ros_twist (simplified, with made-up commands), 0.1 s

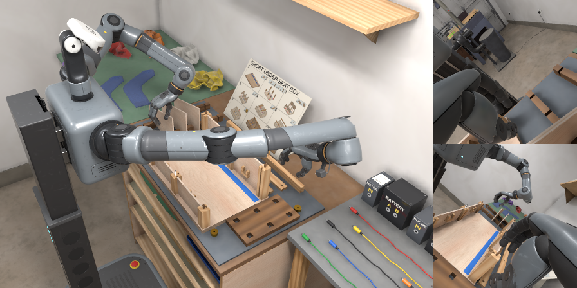R 545 -447 301, -5 31 -95, -17 93 31, 46, tips 17 16 123, 26 78 125, 6 78 125, -13 40 66. L 385 176 178, -3 0 -100, 99 -15 -3, 24, tips 17 -27 123, 25 -67 125, 6 -67 124, -14 -67 121. Base. Camera -204 -1165 1196, 42 66 -62, 84 -54 1

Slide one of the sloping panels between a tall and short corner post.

right_twist: {linear: {x: 0.000, y: 0.000, z: 0.000}, angular: {x: 0.00, y: 0.00, z: 0.00}}
right_gripper: {position: 0.046}
right_thumb: {thumb_x: 0.000, thumb_y: 0.000, thumb_z: 0.000}
right_index: {index_x: 0.000, index_y: 0.000, index_z: 0.000}
right_middle: {middle_x: 0.000, middle_y: 0.000, middle_z: 0.000}
right_ring: {ring_x: 0.000, ring_y: 0.000, ring_z: 0.000}
left_twist: {linear: {x: 0.090, y: 0.222, z: 0.018}, angular: {x: -0.02, y: -0.04, z: -0.02}}
left_gripper: {position: 0.024}
left_thumb: {thumb_x: 0.000, thumb_y: 0.000, thumb_z: 0.000}
left_index: {index_x: 0.000, index_y: 0.000, index_z: 0.000}
left_middle: {middle_x: 0.000, middle_y: 0.000, middle_z: 0.000}
left_ring: {ring_x: 0.000, ring_y: 0.000, ring_z: 0.000}
cmd_vel: {linear: {x: 0.000, y: 0.000}, angular: {z: 0.00}}
